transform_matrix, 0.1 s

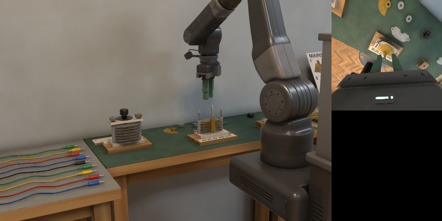R 491 16 167, 2 1 -100, 60 -80 0, 28. Base. Camera -826 749 494, 89 -38 -25, -40 -92 -3
matrix: 0.802 0.597 0.017 0.491 0.596 -0.803 0.009 0.016 0.019 0.003 -1.000 0.167; gripper: 0.028
base: 0.000 0.000 0.000

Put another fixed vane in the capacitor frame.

matrix: 0.554 0.832 0.018 0.505 0.832 -0.554 0.028 0.019 0.034 0.000 -0.999 0.167
